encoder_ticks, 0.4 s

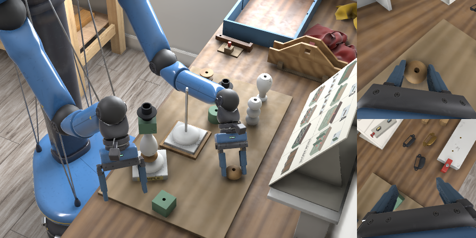R joints 0 35 102 -16 -108 -160, 665 -271 178, 46 -26 -85, -48 -87 0, 94. L joints -3 32 72 26 -65 145, 750 87 33, 58 -43 -69, -59 -81 0, 53. Torso joints 540. Base. Camera 1356 -749 1267, -51 50 -70, 70 72 1
2045,2449,3208,1867,818,231,94,2008,2415,2865,2339,1304,3693,53,540,0,0,2048

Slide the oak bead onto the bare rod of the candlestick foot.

2045,2444,3208,1868,823,232,94,2008,2412,2863,2340,1309,3691,43,561,0,0,2048
